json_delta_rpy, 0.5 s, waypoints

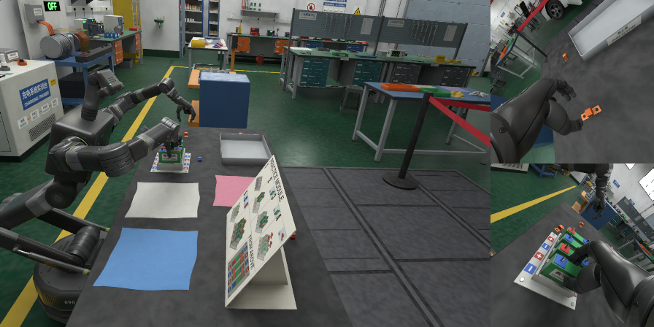R 452 -2 889, -1 18 -98, -3 98 18, 22, tips 15 27 124, 24 64 125, 7 65 124, -10 43 56, -22 42 51. L 476 451 901, 0 -1 -100, -99 -12 0, 49, tips 15 -15 124, 24 -79 125, 6 -79 125, -10 -41 66, -21 -39 59. Base. Camera 675 -1367 1513, 9 90 -44, 100 -6 8

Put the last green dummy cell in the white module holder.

{"right": {"position": {"x": -0.5, "y": 0.4, "z": 1.0}, "rotation": {"roll": -0.5, "pitch": 0.3, "yaw": 0.1}, "grip": 0.08, "thumb": {"thumb_x": 2.1, "thumb_y": 16.9, "thumb_z": -5.0}, "index": {"index_x": -1.2, "index_y": -8.5, "index_z": -2.5}, "middle": {"middle_x": -0.7, "middle_y": -5.8, "middle_z": -1.6}, "ring": {"ring_x": -0.2, "ring_y": -0.2, "ring_z": -0.1}, "little": {"little_x": 0.3, "little_y": 0.0, "little_z": -0.1}}, "left": {"position": {"x": 0.5, "y": 0.4, "z": -0.5}, "grip": 0.52, "thumb": {"thumb_x": 0.1, "thumb_y": 0.2, "thumb_z": 0.0}, "index": {"index_x": 0.0, "index_y": 0.2, "index_z": 0.0}, "middle": {"middle_x": 0.0, "middle_y": -0.1, "middle_z": 0.0}, "ring": {"ring_x": 0.0, "ring_y": 0.0, "ring_z": -0.2}, "little": {"little_x": 0.2, "little_y": 0.0, "little_z": 0.0}}}
